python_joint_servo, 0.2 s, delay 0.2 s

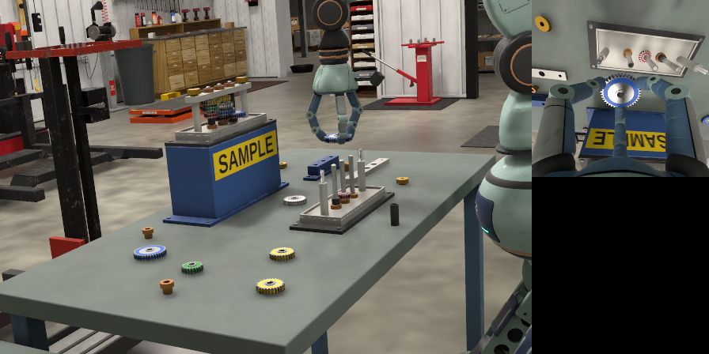R joints 3 4 126 0 41 -46, 350 -19 150, 0 0 -100, 74 67 0, 48, tips 0 -31 146, 28 17 146, -28 16 146. Torso joints 272. Base. Camera 314 1521 438, 12 -96 -23, -99 -11 -8
arm.servo_j([0.053, 0.078, 2.196, 0.005, 0.724, -0.796])
arm.gripper.move(0.048)
arm.move_thumb(0.000, -0.031, 0.146)
arm.move_index(0.028, 0.017, 0.146)
arm.move_middle(-0.028, 0.016, 0.146)
torso.move(0.272)
base.move(0.000, 0.000, 0.000)

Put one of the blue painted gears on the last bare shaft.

arm.servo_j([0.039, 0.075, 2.195, 0.014, 0.730, -0.788])
arm.gripper.move(0.033)
arm.move_thumb(0.000, -0.016, 0.141)
arm.move_index(0.008, 0.005, 0.138)
arm.move_middle(-0.008, 0.006, 0.138)
